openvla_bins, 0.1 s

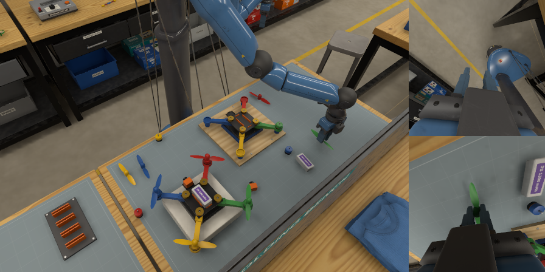R 485 7 1117, 0 62 78, -87 39 -30, 17. L 327 -639 1541, 0 62 78, -20 77 -61, 33. Base. Camera 1720, 0 -62 -78

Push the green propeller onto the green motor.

120 117 118 128 132 134 1 128 128 128 128 128 128 90 128 128 128
